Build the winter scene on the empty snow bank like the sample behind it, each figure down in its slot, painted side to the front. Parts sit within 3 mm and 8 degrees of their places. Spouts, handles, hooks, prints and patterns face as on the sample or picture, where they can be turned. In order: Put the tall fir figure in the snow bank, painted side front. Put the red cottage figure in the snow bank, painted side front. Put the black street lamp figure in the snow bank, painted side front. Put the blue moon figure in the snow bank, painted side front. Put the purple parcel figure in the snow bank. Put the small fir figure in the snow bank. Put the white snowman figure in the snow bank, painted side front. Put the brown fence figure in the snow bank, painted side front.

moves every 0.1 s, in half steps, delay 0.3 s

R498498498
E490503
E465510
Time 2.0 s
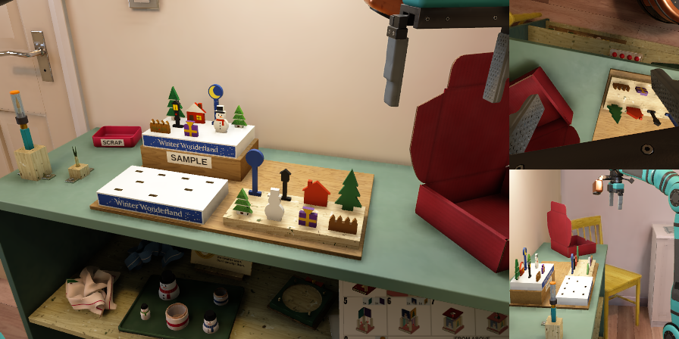C527 R553538366500600500400500490110

E435519
E413526
E412526
E435519
hold
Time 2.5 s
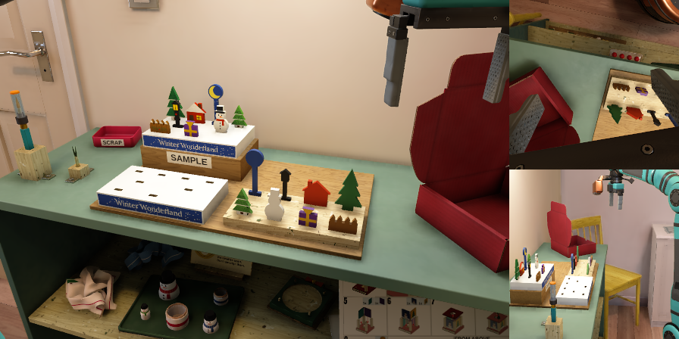C527 R553538366500600500400500490110

hold
hold
hold
hold
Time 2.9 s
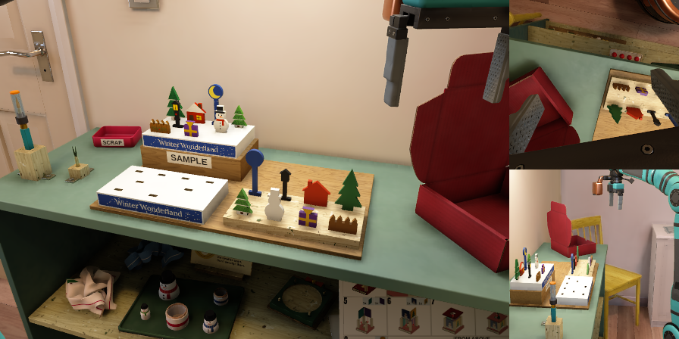C527 R553538366500600500400500490110

hold
R493498507500494500460
R488498521500484500460
R479500548500468500460
R469500571500452500460
R462502591500438500460
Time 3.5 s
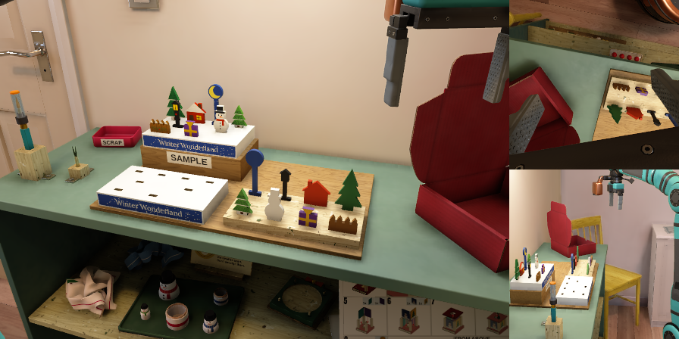C527 R553538366500600500401500490104

R458502601502430500500
R455504607502428501500
R455504607502428501500
R455504609502428501500
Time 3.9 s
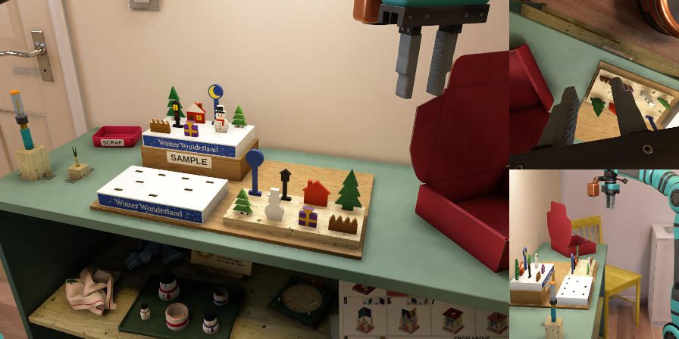C527 R548538379500600499408500461024

R456502608502428501500
R457502604501430501500
R460502593502436499500
R468502571502450499500
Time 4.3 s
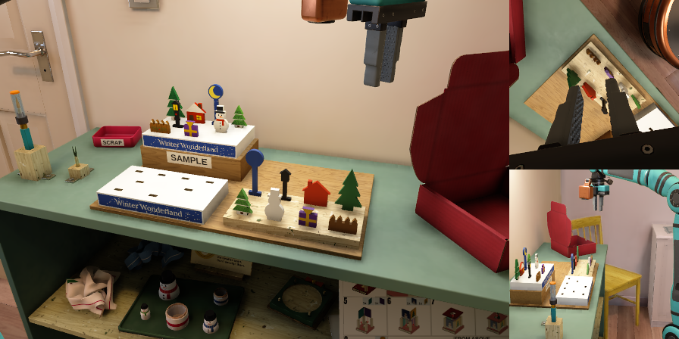C527 R541540397500600499432500426024

R478500548502466499500
R489498524
hold
hold
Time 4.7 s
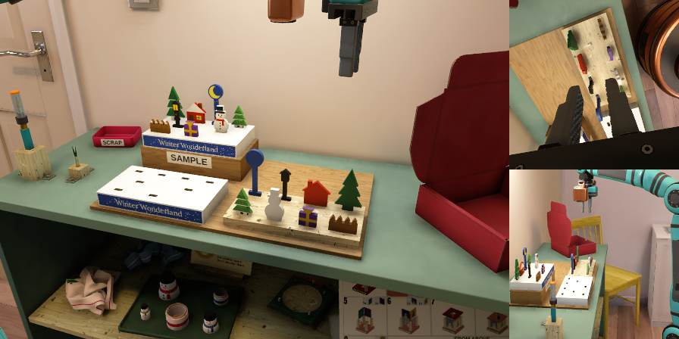C527 R535540412500600500460500408024

hold
R497498497500500500500
hold
R497496497
R496496495
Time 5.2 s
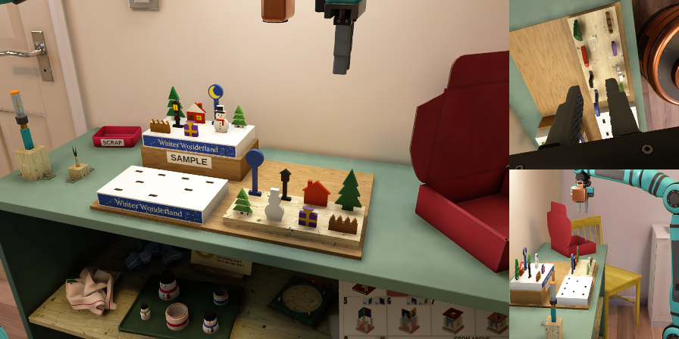C527 R534540415500600500467500406024

hold
hold
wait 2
R507516502
R515538507
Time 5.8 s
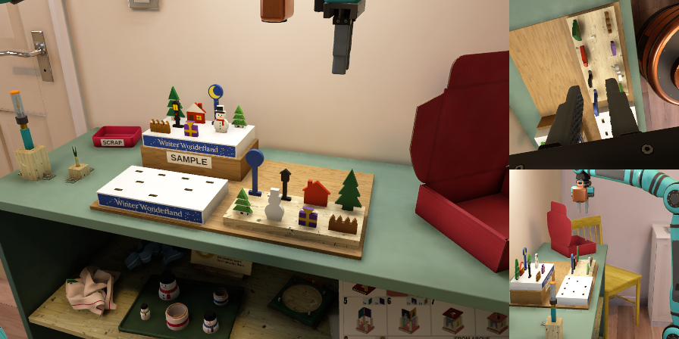C527 R534540415500600500467500406024

R528572514
R534596518501498502500
R534612518
R531620515
R525622511
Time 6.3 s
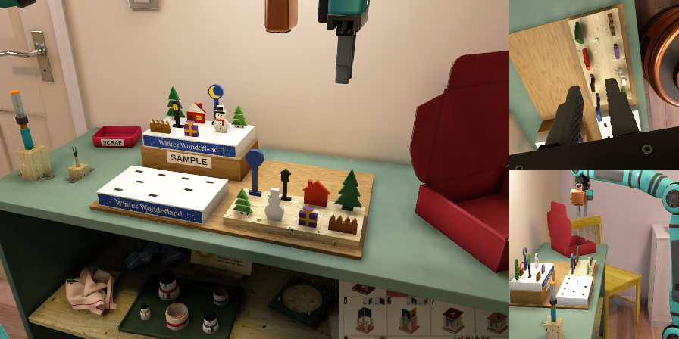C527 R536546416500600500467500406024

R520618508
R513600506
R506576504
R500542500
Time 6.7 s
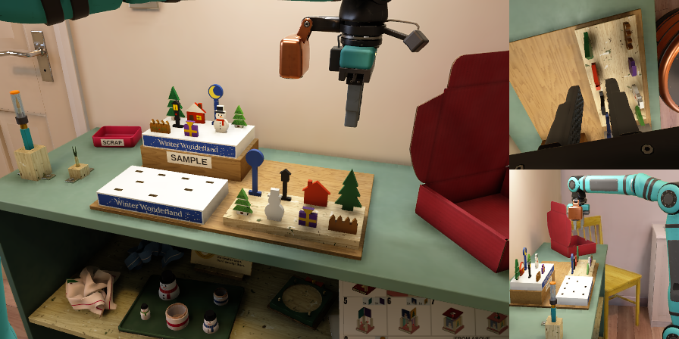C527 R542566419499600500468500405024

hold
hold
R499498498
R499498498
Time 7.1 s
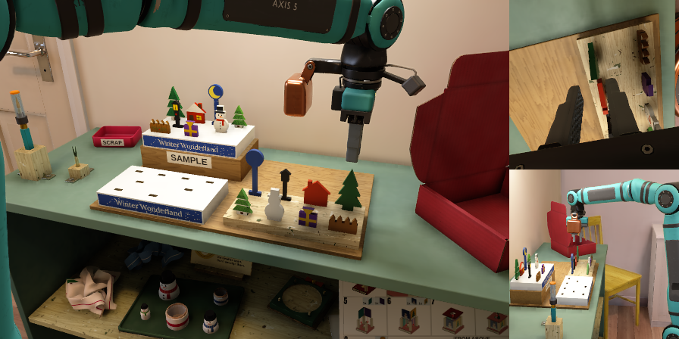C527 R544581420499600500468500405024

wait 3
R499496498
hold
hold
R499508498
R497520499499500498500
R497534499
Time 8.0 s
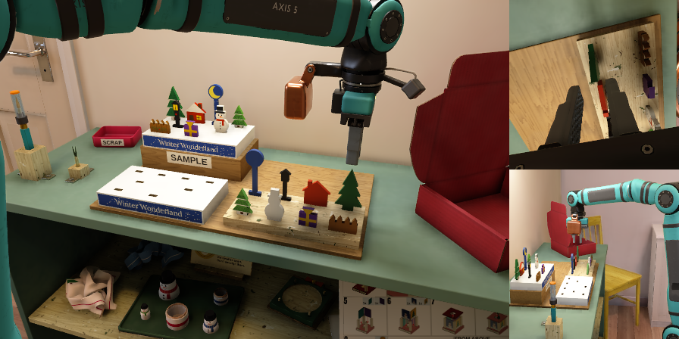C527 R544582420499600500468500405024

R497538499
R499536498
R499530498
R499518498
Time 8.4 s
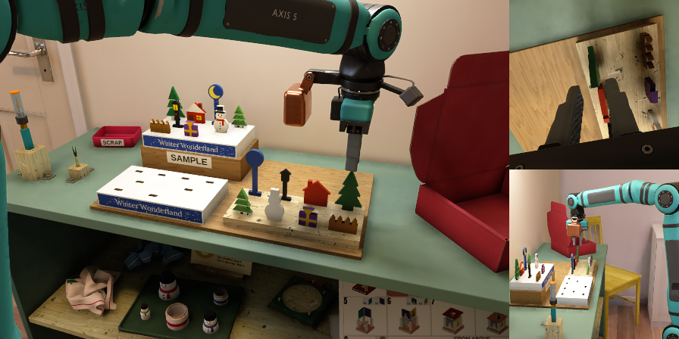C527 R544587420500600500468500405024

R497508499
R497502497
hold
hold
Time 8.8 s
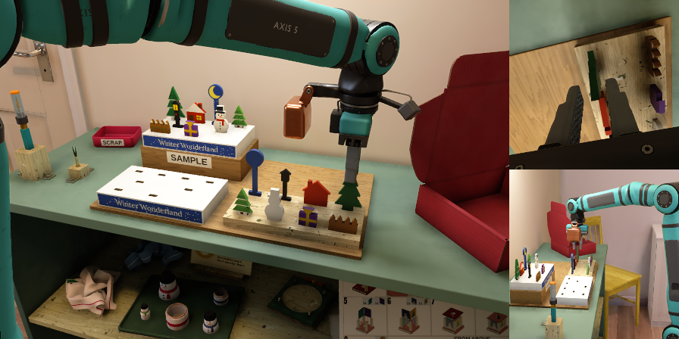C527 R544591420500600500468500405024

R499498498500500500476
hold
hold
hold
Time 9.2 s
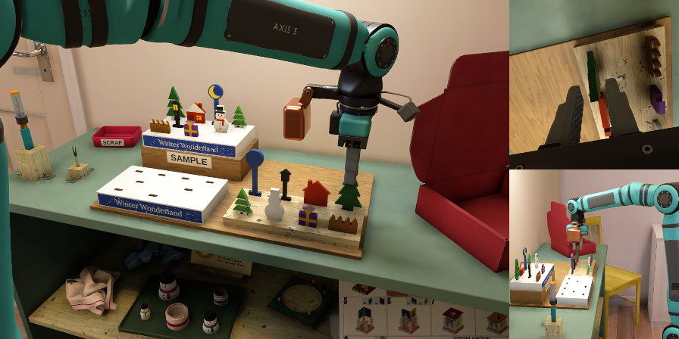C527 R544591420500600500468500405022

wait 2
R497478499
R496454499500502500500
R484420503502512499500
R467398509502526499500
R440392517500548500500
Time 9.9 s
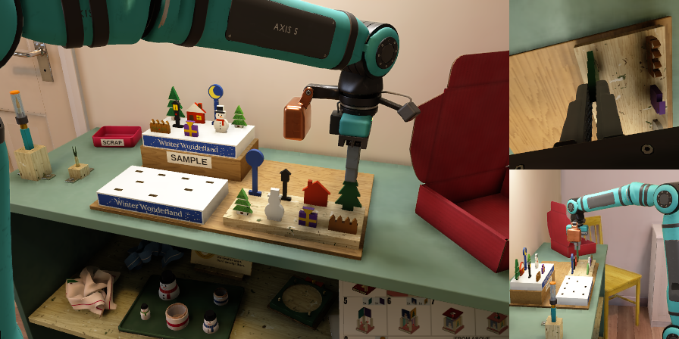C527 R544591420500600499468499405006

R415400526500566500500
R398418532500584500500
R383432536500594500500
R378446538501600502500
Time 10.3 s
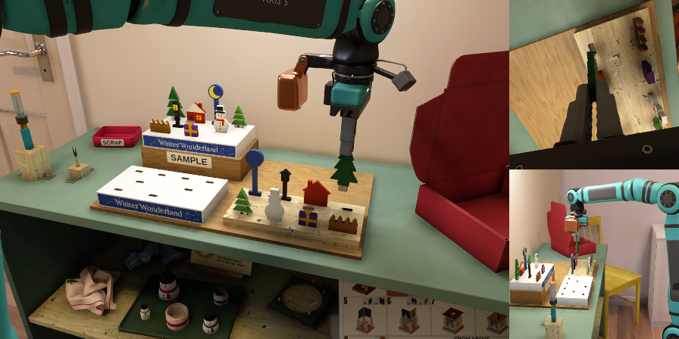C527 R538574422500600500452500413006

R373456538501604501500
R371466541502606501500
R368474542502608501500
R367480543502608501500
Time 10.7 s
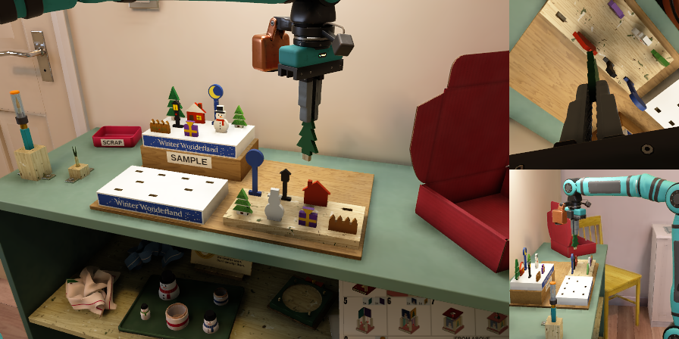C527 R521564428500600499417500444006

R368488540502608500500
R367492541500608500500
R367498541500610500500
R366504541500610500500
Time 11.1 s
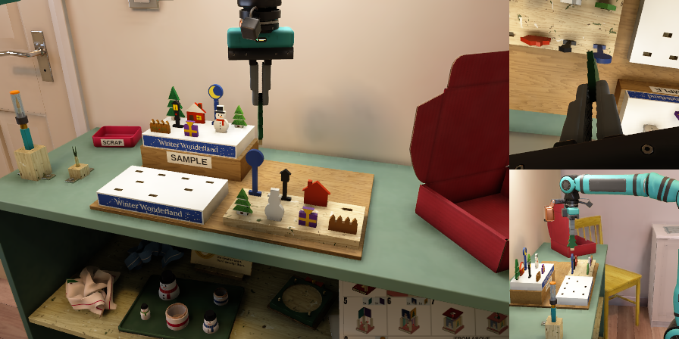C527 R497559436500600500401500512006

R367510541501610502500
R369516542501608502500
R369522541501608501500
R371532541502606501500
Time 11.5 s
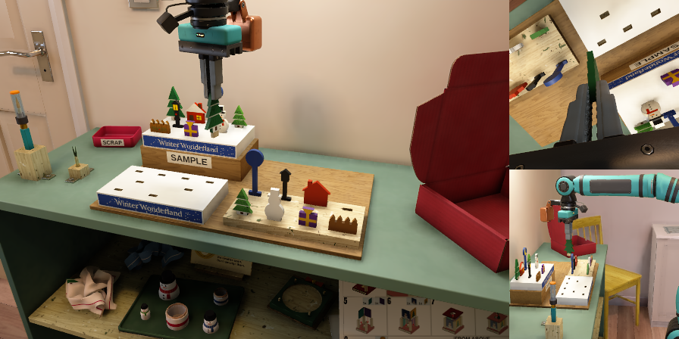C527 R477559443501600499422501563006

R376542540502602501500
R385560536500594500500
R400572532500584500500
R429576522500560502500
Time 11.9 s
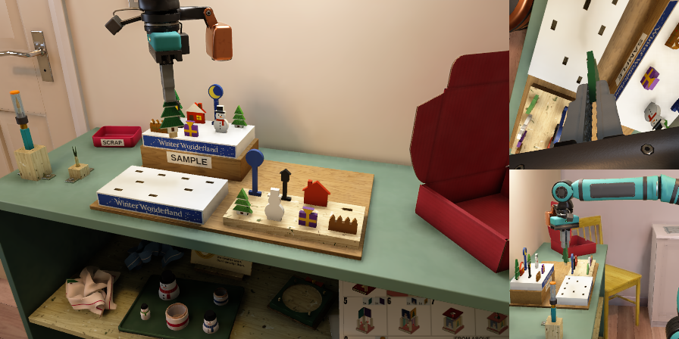C527 R455563450501600500475500597006

R457568513500538502500
R483552504
R494536500
R499518498
